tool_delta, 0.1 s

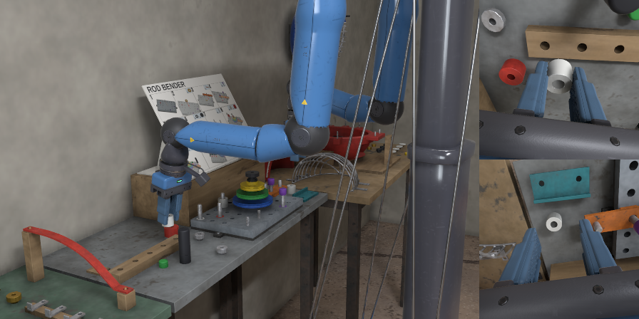R 182 409 1737, 0 100 0, -51 0 -86, 46. L -191 457 1302, -16 98 12, -63 -1 -78, 28. Base. Camera 546, -1 23 97, 100 2 0

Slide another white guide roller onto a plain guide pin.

R500500500 L485449494502499503472 B500500500
